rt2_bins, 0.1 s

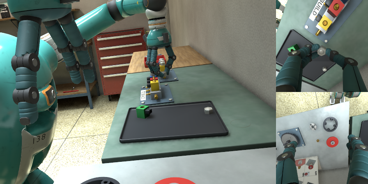R 408 -327 238, 0 0 -100, 0 100 0, 126, tips 0 -75 146, 12 74 147, -12 74 147. L 486 222 116, 1 0 -100, 74 67 0, 13, tips 0 16 144, 12 -14 145, -12 -15 145. Base. Camera 574 -616 317, -20 93 -30, 98 17 -13

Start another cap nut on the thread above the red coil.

0 128 128 128 128 128 128 0 128 128 128 128 128 128 128 128 128 121 144 130 128 128 173 254 128 128 128 128 128 128 128 128 128 128 128 128
